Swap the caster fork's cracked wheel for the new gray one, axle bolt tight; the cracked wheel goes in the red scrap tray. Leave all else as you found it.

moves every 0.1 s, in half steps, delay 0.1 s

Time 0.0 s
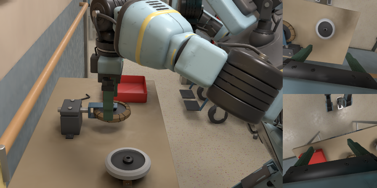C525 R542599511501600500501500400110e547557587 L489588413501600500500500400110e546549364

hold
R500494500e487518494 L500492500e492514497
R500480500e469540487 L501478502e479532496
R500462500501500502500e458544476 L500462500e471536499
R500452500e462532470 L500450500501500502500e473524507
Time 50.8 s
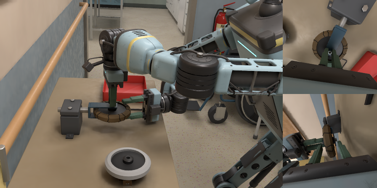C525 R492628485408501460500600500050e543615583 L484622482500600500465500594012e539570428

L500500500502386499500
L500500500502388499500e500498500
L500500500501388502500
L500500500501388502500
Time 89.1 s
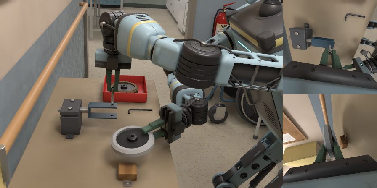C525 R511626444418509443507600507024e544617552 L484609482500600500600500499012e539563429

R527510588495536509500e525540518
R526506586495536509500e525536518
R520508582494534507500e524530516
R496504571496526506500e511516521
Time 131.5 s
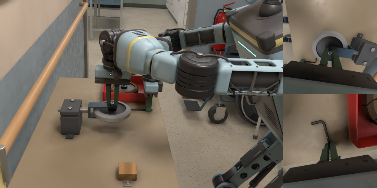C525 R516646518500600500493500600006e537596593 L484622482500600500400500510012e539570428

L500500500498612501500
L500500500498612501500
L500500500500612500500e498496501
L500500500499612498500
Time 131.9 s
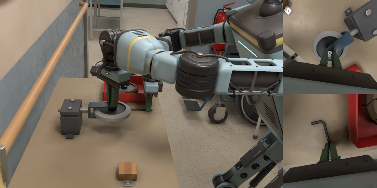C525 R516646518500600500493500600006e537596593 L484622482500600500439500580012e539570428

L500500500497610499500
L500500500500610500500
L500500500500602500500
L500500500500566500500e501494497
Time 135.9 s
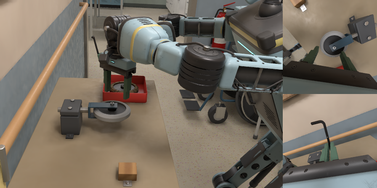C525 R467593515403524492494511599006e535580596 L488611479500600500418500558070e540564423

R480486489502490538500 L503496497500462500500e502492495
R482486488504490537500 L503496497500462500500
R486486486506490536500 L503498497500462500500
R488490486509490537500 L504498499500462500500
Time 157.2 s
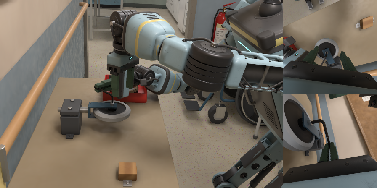C525 R468614493427498432501400501006e564638579 L492607476500600500451500413070e542560417

R512510508503508497500e531524475
hold
R511508506502500499500
hold
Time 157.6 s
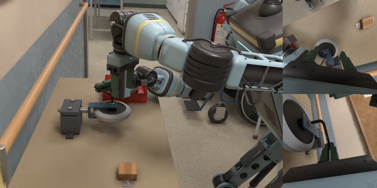C525 R469614494423499436500400501006e568642573 L492607475500600500451500413070e542560417

hold
R507508501502492499500
R504508499502484499500
R502508495504482499500
R500508496504484499500
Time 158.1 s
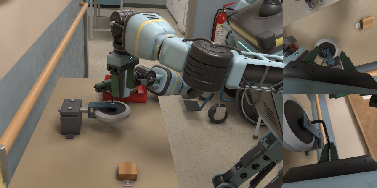C525 R469614494427499432500400502006e565639577 L492607476500600500451500413070e542560417

R499508496502490499500
R499508498503494501500
hold
hold
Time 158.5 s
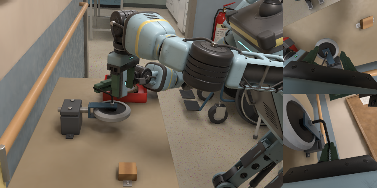C525 R468614493432499427500400502006e560634584 L492606476500600500451500413070e542560417

R506506500503506501500
R510506504504514500500
R511506506503516501500
R511508506502514499500e543536452
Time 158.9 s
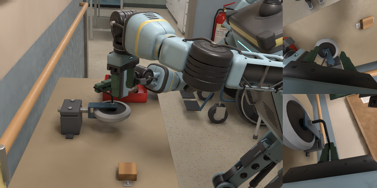C525 R469614494428499430500400501006e564638580 L492607476500600500451500413070e542560417

R509508507504510499500e530524468
Re514510492
hold
R509508505502498499500
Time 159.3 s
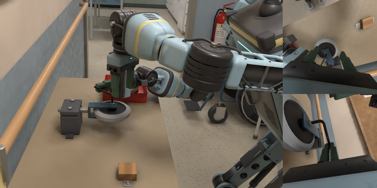C525 R469614494423499436500400501006e569642572 L492607475500600500451500413070e542560417

hold
hold
R511508506502504499500
R515508509502510499500e536522466
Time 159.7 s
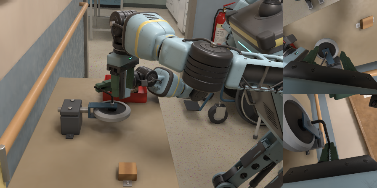C525 R469614494423499436501400501006e569642572 L492607475500600500451500413070e542560417

R515508509504508499500e534520471
hold
hold
hold
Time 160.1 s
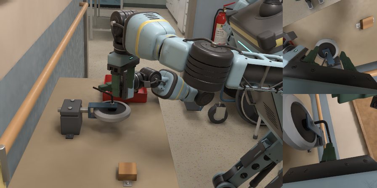C525 R471615495420500439500400500000e574645568 L493606476500600500450500413070e542560417

R498500501
hold
R500500500500500500518
L500500500
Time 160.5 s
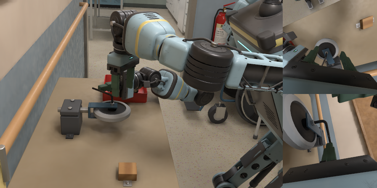C525 R471615496420500439500400500000e573645568 L492606476500600500451500413070e542560417

hold
hold
hold
R500500500500498500500
R497500499500496500500e493496505
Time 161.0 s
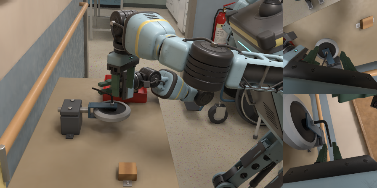C525 R471615495420500439500400500018e573645568 L492606476500600500451500413070e542560417

R496500495500490500500e486492512
R494498491500486500500e477486522
R492498490500484500500e464476538
R491496489500482500500
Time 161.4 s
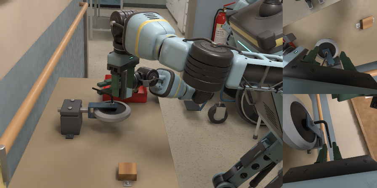C525 R470615494425500434500400500018e571643571 L492606476500600500451500413070e542560417

R491498489500482500500
R492498490500482500500
R493500494500486500500
R495498498500492500500
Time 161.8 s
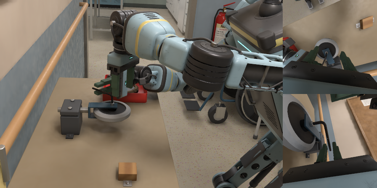C525 R468614492434500425500400500018e561636581 L492606476500600500451500413070e542560417

R497500499500494500500
hold
R500500500
hold
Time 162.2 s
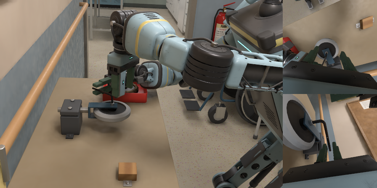C525 R467614492437500422500400500018e557631585 L492606476500600500451500413070e542560417

hold
R500500500500500500482
hold
hold
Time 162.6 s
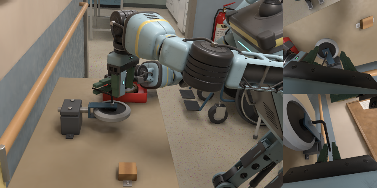C525 R467614491437500422500400500008e557631585 L492606476500600500451500413070e542560417

hold
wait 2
R500492500 L508496493500500500540
R500480500500500500500 L517488482
R500466500 L528480467
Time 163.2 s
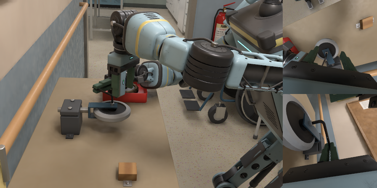C525 R467614491437500422500400500006e557631585 L493606475500600500451500413074e542560416

R500458500 L539474458
R502456499 L548468448
R502456499 L552464442
R500466500 L549466446
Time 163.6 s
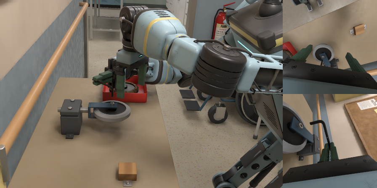C525 R467606491437500422500400500006e556630583 L501601466500600500450500413110e547558406

R500474500 L544472454e534482450
R500488500 L531480466e526486464
L521484477
L513492488
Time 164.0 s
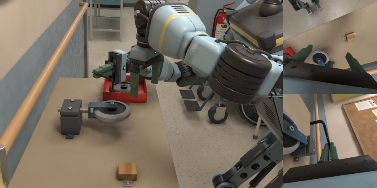C525 R468600491437500422500400500006e555629582 L510594456500600500451500413110e554555395

hold
L500500500
hold
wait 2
B501501500
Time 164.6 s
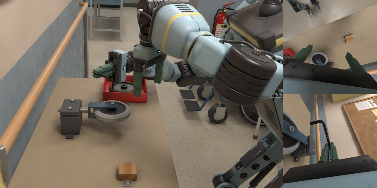C525 R468600491437500422500400501006e555629582 L511594455500600500450500413110e555555393

B503502500
B504502500
B505503500
B506503499
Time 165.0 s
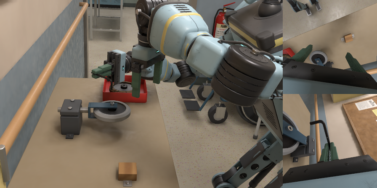C525 R466600490437500422500400500006e554629581 L510594454500600500450500413110e554555393

B507504499
B507504499
B507505500
L500500500 B508505500
